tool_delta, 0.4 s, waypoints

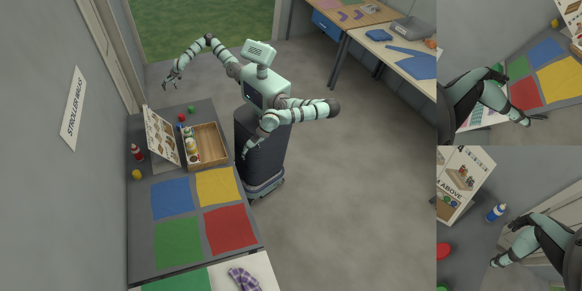R -428 1104 1482, 0 100 0, -100 1 -8, 73, tips 13 -4 104, 18 82 105, 4 82 105. L 97 958 743, 0 100 1, 83 0 56, 81, tips 13 10 103, 18 -89 104, 3 -90 105. Base. Camera 1356, -5 77 64, 100 7 0

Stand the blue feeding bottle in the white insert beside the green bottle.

R500501500500500499501t500499500i500500500m500500500 L500498500500500500500 B481439612
